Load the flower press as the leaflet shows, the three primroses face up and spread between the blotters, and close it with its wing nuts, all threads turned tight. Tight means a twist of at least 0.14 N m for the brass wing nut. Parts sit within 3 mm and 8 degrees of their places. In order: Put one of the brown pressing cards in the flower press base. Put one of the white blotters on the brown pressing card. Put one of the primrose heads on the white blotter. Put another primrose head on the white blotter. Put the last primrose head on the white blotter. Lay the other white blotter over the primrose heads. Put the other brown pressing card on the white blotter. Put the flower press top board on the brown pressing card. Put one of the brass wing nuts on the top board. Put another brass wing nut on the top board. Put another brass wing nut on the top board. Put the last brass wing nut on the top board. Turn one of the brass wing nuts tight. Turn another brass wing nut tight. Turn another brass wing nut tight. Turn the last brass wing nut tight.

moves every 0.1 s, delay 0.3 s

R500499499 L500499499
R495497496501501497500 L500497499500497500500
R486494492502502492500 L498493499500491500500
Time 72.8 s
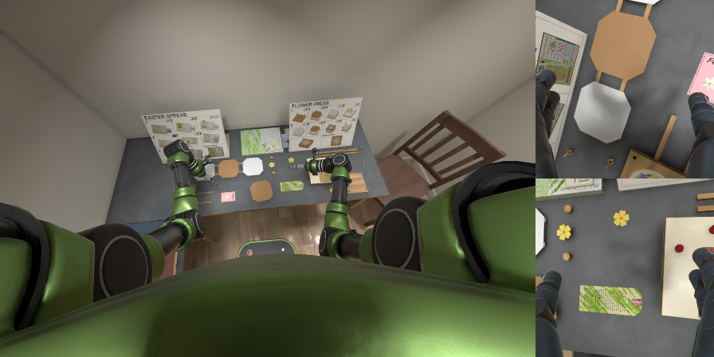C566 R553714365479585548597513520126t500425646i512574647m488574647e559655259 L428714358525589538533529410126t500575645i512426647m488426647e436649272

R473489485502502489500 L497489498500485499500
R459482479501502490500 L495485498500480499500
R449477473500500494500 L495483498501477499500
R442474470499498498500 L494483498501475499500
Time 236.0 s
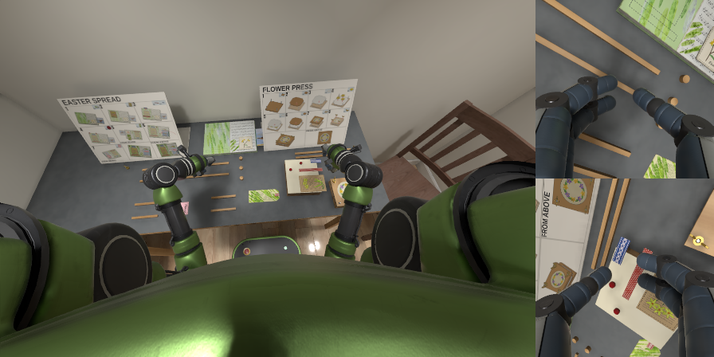C566 R561659343502589545549538422025t500478646i512520647m488520647e552652228 L435666338496590544583478551016t500517645i512484646m488484646e451654231

R443523512501493505500 L423504505500485504500
R457524509501494504500 L424506504500486504500
R472519506500496503500 L424507504501487504500
L425509504501488504500
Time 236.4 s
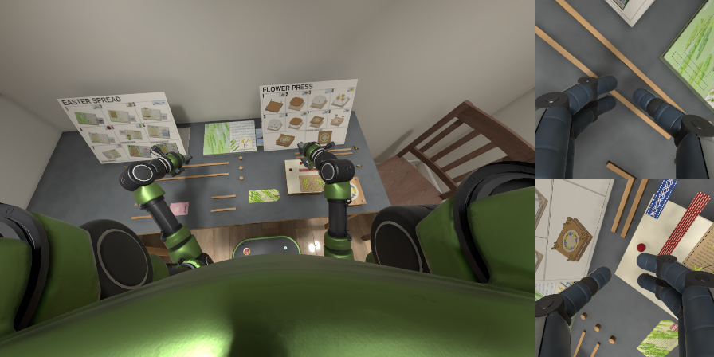C566 R539663348492589546553543427025t500478646i512520647m488520647e559652230 L411666339486589543573480565016t500517645i512484646m488484646e449655238

L425510504501489504500
L425511504501490505500
L425512504501491505500
L425512504501491505500
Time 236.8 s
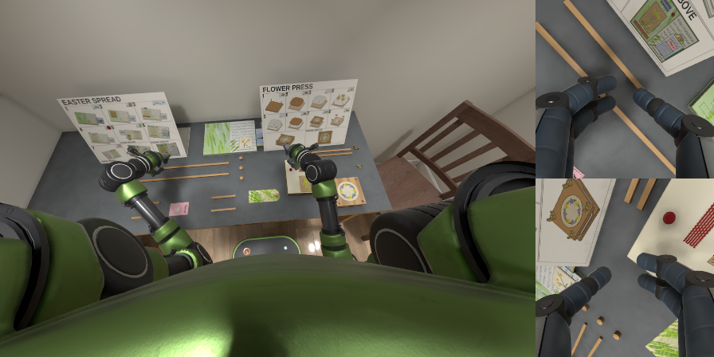C566 R528669350487588545555545430025t500478646i512520647m488520647e561653232 L388668341477589541564482575016t500517645i512484646m488484646e443655246

L426512504501491504500
L429511504501491504500
L439510503501492504500
L452508502501494503500
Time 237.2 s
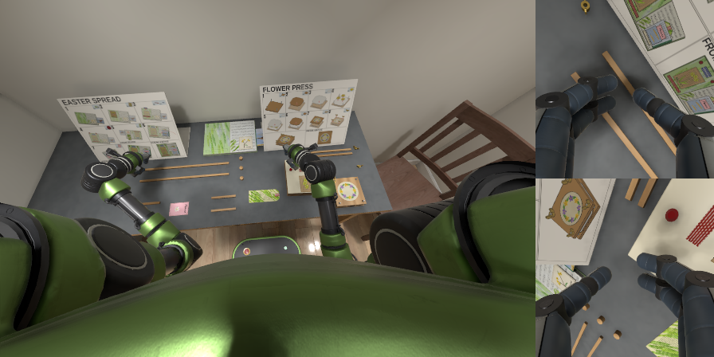C566 R527669350486588545555545430025t500478646i512520647m488520647e561653232 L364672343470587539557484580016t500517645i512484646m488484646e433653253

L468505501
L482501500
L493500500500499501500
L498499499
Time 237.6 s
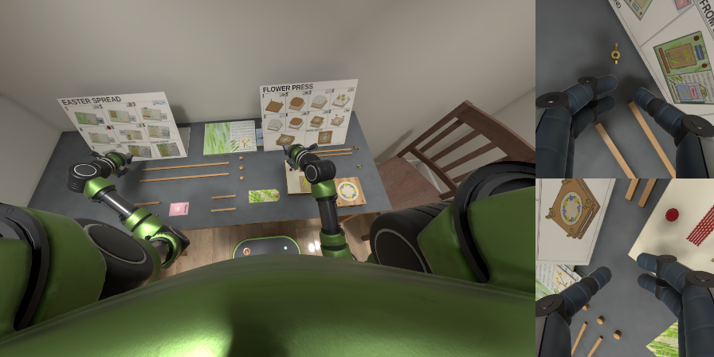C566 R527669350486588545555545430025t500478646i512520647m488520647e561653232 L344676344464586537550485585016t500517645i512484646m488484646e424650259

hold
hold
hold
hold
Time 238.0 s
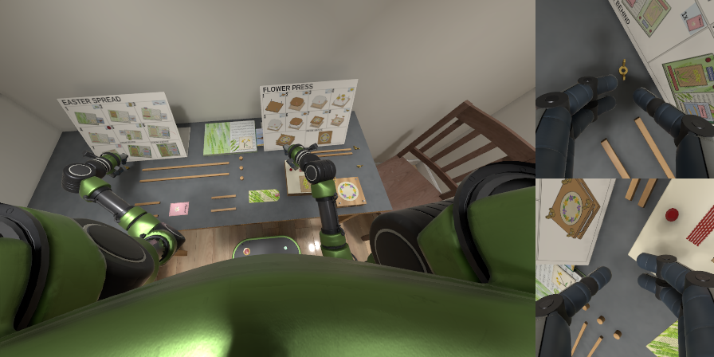C566 R527669350486588545555545430025t500478646i512520647m488520647e561653232 L339676344462585536549485586016t500517645i512484646m488484646e421649260

L503498500
R502500500
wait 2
R501500499 L501499499
hold
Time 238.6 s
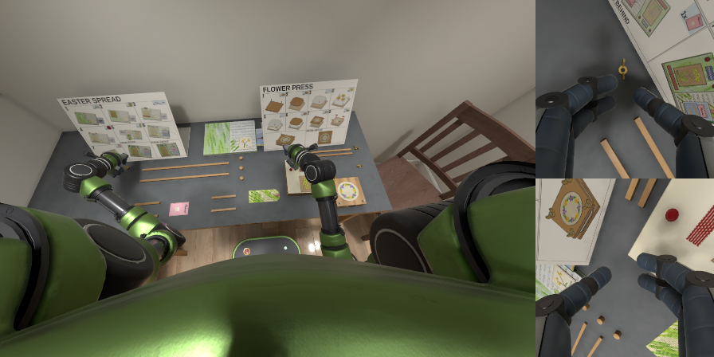C566 R527669351486588545555545430025t500478646i512520647m488520647e561653232 L340676344462585536549485586016t500517645i512484646m488484646e421649260

hold
L498501501497501497500
L496504503493502494500
L492507506489503490500
L491509508486504487500
L489510509484505485500
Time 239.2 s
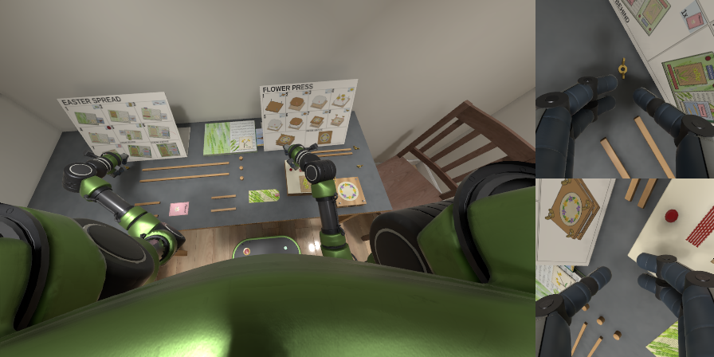C566 R528670351486588545555545430025t500478646i512520647m488520647e561653232 L339677344463586535549486586016t500517645i512484646m488484646e421649260

L489510509483506484500
L489510509483506484500
L490510509483505484500
L491510508485504486500
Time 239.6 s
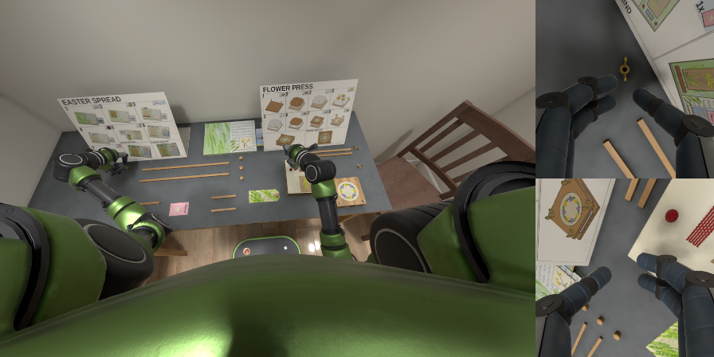C566 R528670351486588545555545430025t500478646i512520647m488520647e561653232 L337680346477594524552492585016t500517645i512484646m488484646e412644267

L493511507487504488500
L496512504491503492500
L498513502494502495500
L499513500
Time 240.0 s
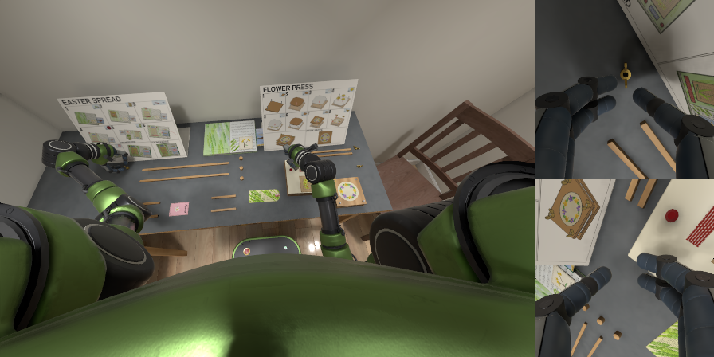C566 R528670350486588545555545430025t500478646i512520647m488520647e561653231 L334684349494600507555497583016t500517645i512484646m488484646e398632278

L500512499
hold
L501504499
hold
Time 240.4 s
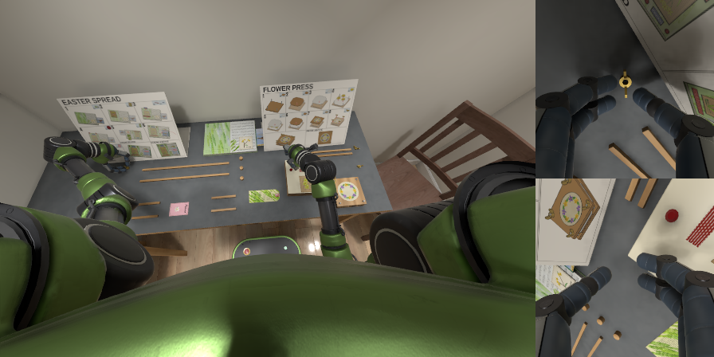C566 R528670350486588545555545430025t500478646i512520647m488520647e561653231 L333689350500600500557500582016t500517645i512484646m488484646e392624283

hold
hold
Lt500496500i500505500m500505500
hold
Lt500496500i500505500m500505500
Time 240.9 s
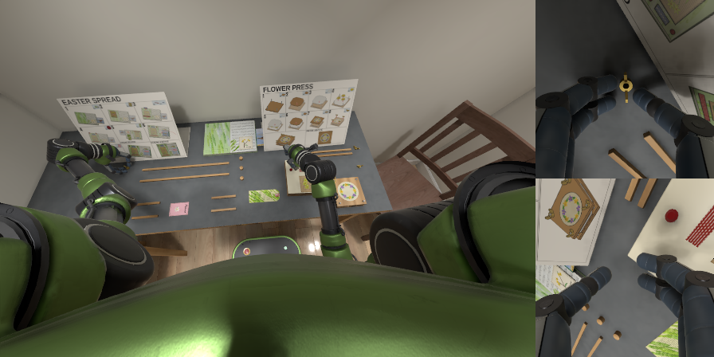C566 R528670350486588545555545430025t500478646i512520647m488520647e561653231 L333691350500600500557500582016t500517645i512484646m488484646e391623283

Lt500496500i500505500m500505500
Lt500496500i500505500m500505500
Lt500496500i500505500m500505500
Lt500496500i500505500m500505500
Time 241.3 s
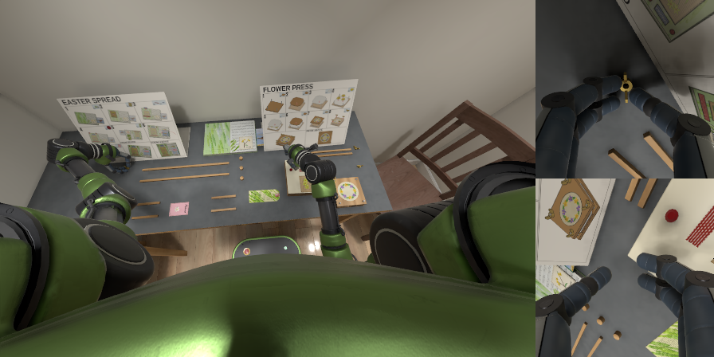C566 R528670350486588545555545430025t500478646i512520647m488520647e561653231 L333691350500600500557500582007t500513645i512489647m488489647e391623283

Lt500501500i500501500m500501500
Lt500497498i500502498m500503498
Lt500494497i500504497m500505497
Lt500491496i500505497m500506497
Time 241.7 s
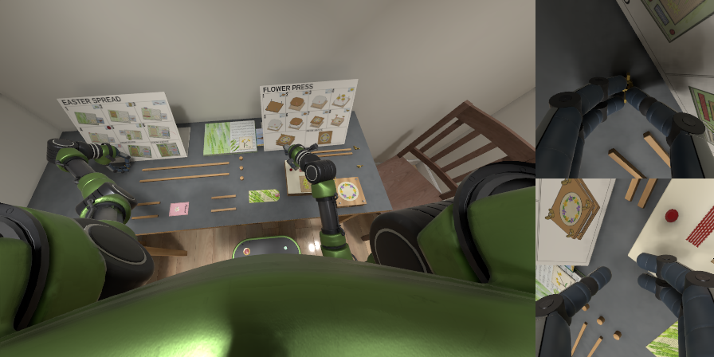C566 R528670350486588545555545430025t500478646i512520647m488520647e561653231 L333690350500600500557500582000t500510646i512494647m488493647e391623283

Lt500492497i500505498
Lt500493497
hold
hold
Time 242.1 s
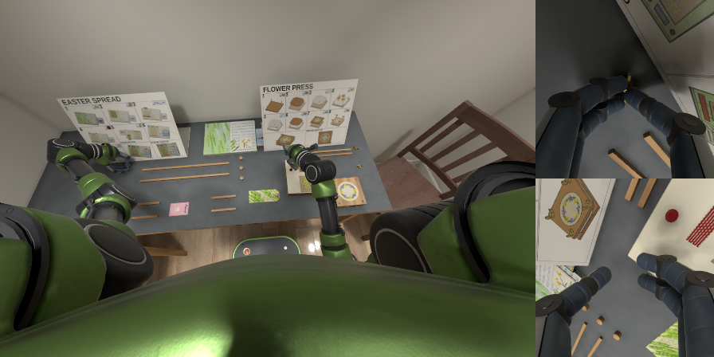C566 R528670350486588545555545430025t500478646i512520647m488520647e561653231 L333691350500600500557500582000t500509645i512494646m488494646e391623283

L501489499501500502500
L501480499503500504500
L502475499508500509500
L503476498513500513500
L503479497516500516500
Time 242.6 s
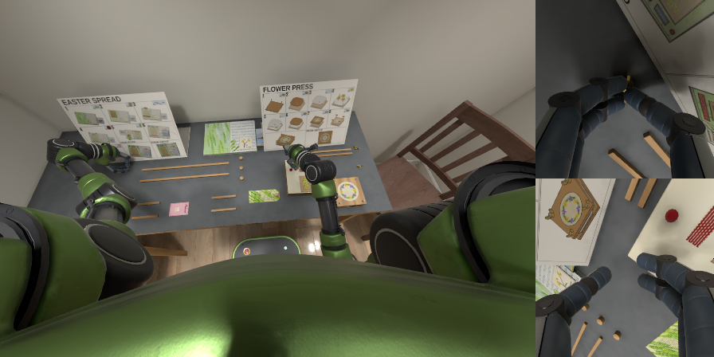C566 R528670350486588545555545430025t500478646i512520647m488520647e561653231 L333690350500600500557500582000t500508644i512494646m488494646e392624283

L503480496518500518500
L503481496518500519500
L503482497518500519500
L503484498517500518500
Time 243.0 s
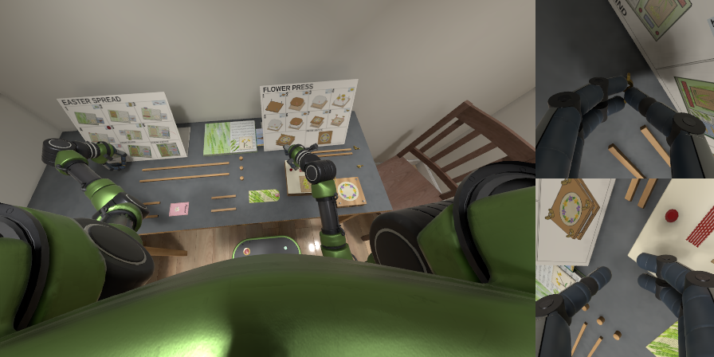C566 R528670350486588545555545430025t500478646i512520647m488520647e561653231 L333683350488599511557498582000t500508644i512494646m488494646e399632278

L503487498514500515500
L502491498510500510500
hold
hold
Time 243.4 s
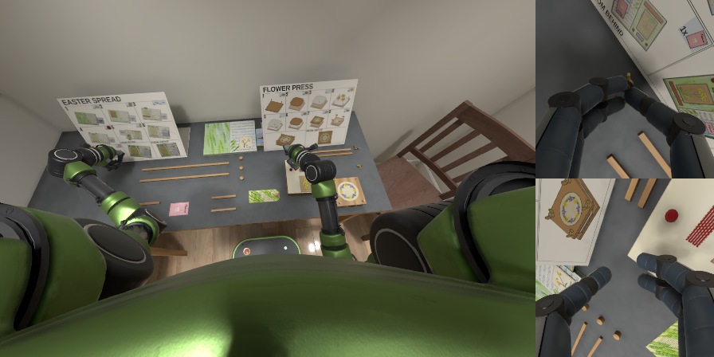C566 R528670350486588545555545430025t500478646i512520647m488520647e561653232 L333678350469591529558493581000t500508644i512494646m488494646e409642269

hold
hold
B499498500
B498491500
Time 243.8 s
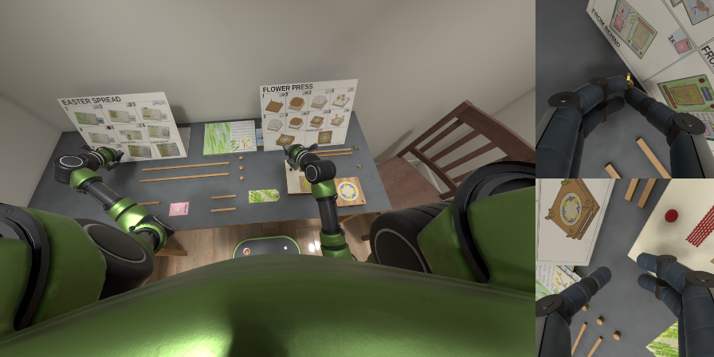C566 R528670351486588545555545430025t500478646i512520647m488520647e561653232 L333676350462585537559492580000t500508644i512494646m488494646e413645266

L502498499 B495481500
B493470500
L505496499500500501500 B490460500
B488451500
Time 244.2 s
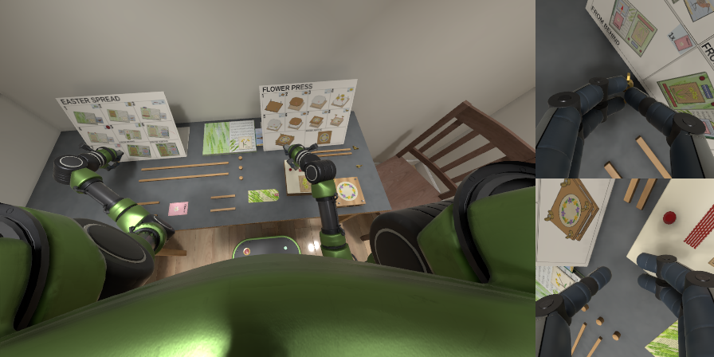C566 R528669350487588545556545430025t500478646i512520647m488520647e562653231 L334676350462585537559491580000t500508644i512494646m488494646e414645266

B486444500
B485438500
B484434500
B483431500
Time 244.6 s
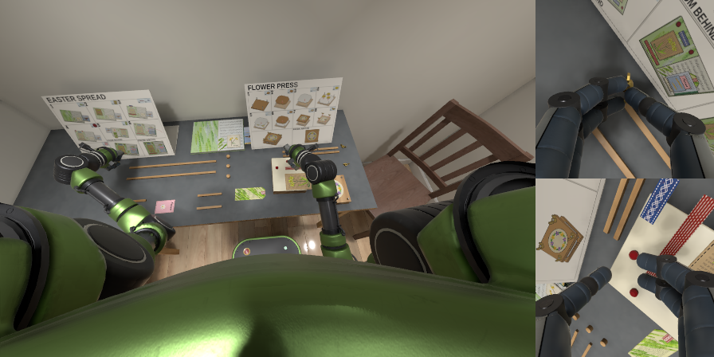C566 R528670350486588545555545430025t500478646i512520647m488520647e559653232 L334676350462585537559492580000t500508644i512494646m488494646e411645266

B483430500
B483430500
B484433500
B484436500
